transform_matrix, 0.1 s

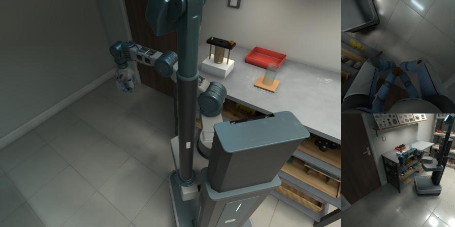R 549 376 822, 0 0 -100, 88 48 0, 21, tips 0 -22 155, 19 0 155, 0 19 155, -21 0 155. Base. Camera -417 257 1564, 68 -9 -73, -18 -98 -5
matrix: -0.480 0.877 0.000 0.549 0.877 0.480 0.002 0.376 0.002 0.001 -1.000 0.822; gripper: 0.021; thumb: 0.000 -0.022 0.155; index: 0.019 0.000 0.155; middle: 0.000 0.019 0.155; ring: -0.021 0.000 0.155
base: 0.000 0.000 0.000

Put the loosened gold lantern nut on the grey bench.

matrix: -0.480 0.877 0.000 0.549 0.877 0.480 0.003 0.376 0.002 0.001 -1.000 0.827; gripper: 0.006; thumb: 0.000 -0.014 0.152; index: 0.001 0.000 0.145; middle: 0.000 0.002 0.146; ring: -0.002 0.000 0.145
